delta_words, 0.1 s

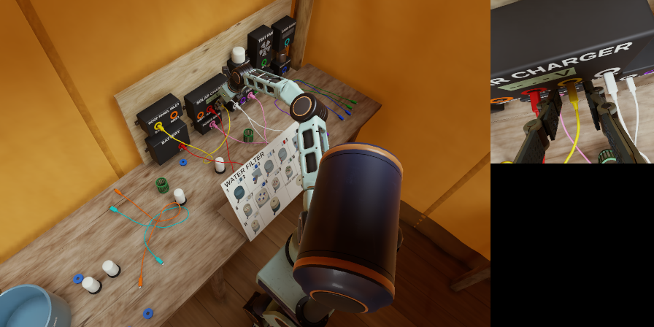R -98 1057 1060, -35 87 34, 69 -1 72, 35. Base. Camera 1229, 1 82 57, 100 -1 0

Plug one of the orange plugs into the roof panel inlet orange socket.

R right 1 up 1 tipaway 0 B500500500
